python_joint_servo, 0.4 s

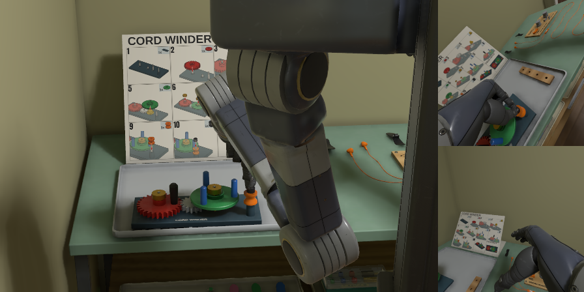R joints -4 33 -1 100 37 -73 12, 566 -13 1090, 16 68 -72, 92 15 35, 96, tips 15 -12 123, 21 106 124, 4 106 125, -13 107 122, -28 104 102. L joints -32 19 64 110 10 -91 -45, 452 282 891, 1 0 -100, -98 21 -1, 0, tips 15 -40 124, 17 -51 126, 6 -45 64, -10 -42 58, -21 -41 52. Torso joints 612. Base. Camera -781 150 1499, 91 14 -40, 15 -99 -1
right.servo_j([-0.067, 0.581, -0.017, 1.743, 0.653, -1.274, 0.218])
right.gripper.move(0.096)
right.move_thumb(0.015, -0.012, 0.123)
right.move_index(0.021, 0.106, 0.124)
right.move_middle(0.004, 0.106, 0.125)
right.move_ring(-0.013, 0.107, 0.122)
right.move_little(-0.028, 0.104, 0.102)
left.servo_j([-0.550, 0.325, 1.115, 1.915, 0.172, -1.590, -0.777])
left.gripper.move(0.000)
left.move_thumb(0.015, -0.040, 0.124)
left.move_index(0.017, -0.051, 0.126)
left.move_middle(0.006, -0.045, 0.064)
left.move_ring(-0.010, -0.042, 0.058)
left.move_little(-0.021, -0.041, 0.052)
torso.move(0.612)
base.move(0.000, 0.000, 0.000)

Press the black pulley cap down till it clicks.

right.servo_j([-0.069, 0.585, -0.018, 1.734, 0.652, -1.272, 0.218])
left.servo_j([-0.572, 0.281, 1.132, 1.884, 0.202, -1.541, -0.771])
left.move_thumb(0.016, -0.047, 0.121)
left.move_index(0.018, -0.043, 0.123)
left.move_middle(0.006, -0.044, 0.067)
left.move_ring(-0.010, -0.042, 0.059)
left.move_little(-0.021, -0.041, 0.053)
